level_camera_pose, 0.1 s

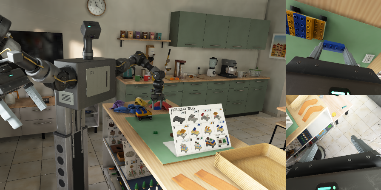R -293 212 547, 56 83 0, -8 6 -100, 110. L 151 585 1798, 0 100 0, 92 0 39, 62. Base. Camera 702, 1 26 97, 100 -5 0
R427553387556583500492506400110 L538646699500600500592500539062 B500500500

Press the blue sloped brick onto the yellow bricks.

L536646699500600500584500555053
